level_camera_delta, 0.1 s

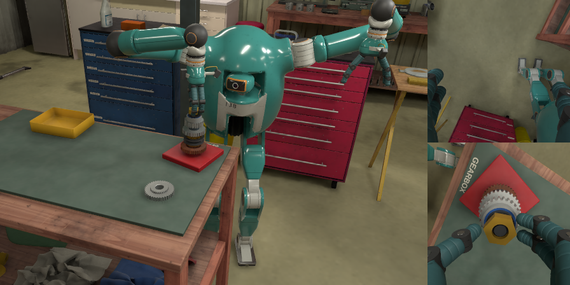R -43 502 1161, 0 100 0, 27 0 -96, 42, tips 0 -30 145, 12 29 146, -12 30 147. L 546 420 1268, 0 100 1, -100 0 0, 126, tips 0 75 145, 12 -74 147, -12 -74 147. Base. Camera 698, 2 48 88, 100 -4 0

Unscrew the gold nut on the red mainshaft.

R499500499500557500504t500499500i500503500m500500500 L500500500 B500500500
